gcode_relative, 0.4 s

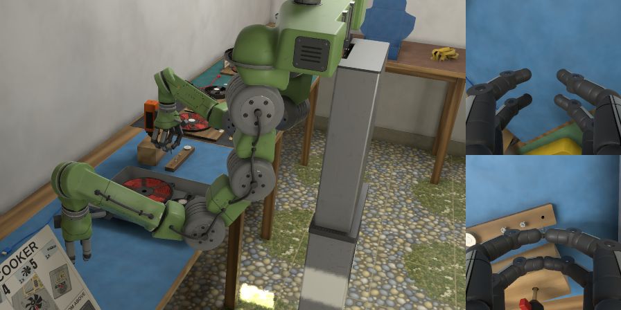R 530 -322 77, 0 0 -100, 27 96 0, 3, tips 19 -9 131, 18 10 131, -18 6 130, -18 -6 130. L 476 308 94, 20 -21 -96, -61 74 -29, 30, tips 19 23 147, 18 -23 147, -18 -23 146, -18 23 147. Base. Camera -193 1188 925, 27 -85 -46, -94 -33 6

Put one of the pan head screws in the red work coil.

T1 G91 G1 X-10.9 Y21.3 Z12.7 A-0.1 B-0.8 C2.9 S0.0
T2 G91 G1 X0.0 Y0.0 Z0.0 A0.0 B0.0 C0.0 S29.6
